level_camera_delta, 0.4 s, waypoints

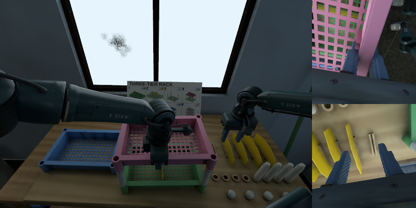R 309 486 412, -1 100 0, -100 -1 3, 50. L 8 450 283, 0 100 1, 2 1 -100, 18. Base. Head -22 37. Camera 666, 0 60 80, 100 0 0

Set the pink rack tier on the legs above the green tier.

R500500500 L500515500501500500482 B500500500
